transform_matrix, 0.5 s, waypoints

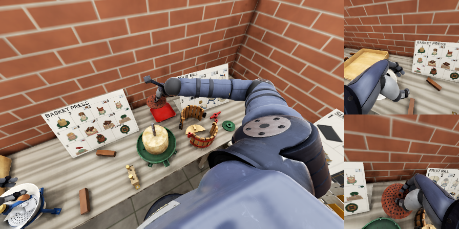R 560 -289 1042, 27 32 -91, 76 -65 0, 7, tips 16 32 125, 15 62 125, 7 45 63, -10 43 56, -22 41 51. L 460 295 1091, 21 -46 -86, -91 -42 0, 43, tips 15 -18 124, 24 -76 125, 6 -76 125, -10 -40 66, -21 -39 60. Base. Head -38 52. Camera 109 -46 1547, 49 -38 -79, -61 -79 0
right matrix: 0.589 0.763 0.266 0.560 0.693 -0.647 0.319 -0.289 0.415 -0.003 -0.910 1.042; gripper: 0.007; thumb: 0.016 0.032 0.125; index: 0.015 0.062 0.125; middle: 0.007 0.045 0.063; ring: -0.010 0.043 0.056; little: -0.022 0.041 0.051
left matrix: 0.363 -0.908 0.207 0.460 -0.785 -0.418 -0.457 0.295 0.502 0.003 -0.865 1.091; gripper: 0.043; thumb: 0.015 -0.018 0.124; index: 0.024 -0.076 0.125; middle: 0.006 -0.076 0.125; ring: -0.010 -0.040 0.066; little: -0.021 -0.039 0.060
base: 0.000 0.000 0.000
head: -0.661 0.908

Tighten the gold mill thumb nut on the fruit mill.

right matrix: 0.714 0.619 0.327 0.625 0.563 -0.785 0.257 -0.355 0.415 0.001 -0.910 0.974; gripper: 0.000; thumb: 0.016 0.044 0.121; index: 0.017 0.050 0.121; middle: 0.006 0.044 0.063; little: -0.021 0.041 0.051
left matrix: 0.363 -0.908 0.209 0.460 -0.785 -0.418 -0.457 0.295 0.503 0.002 -0.865 1.091
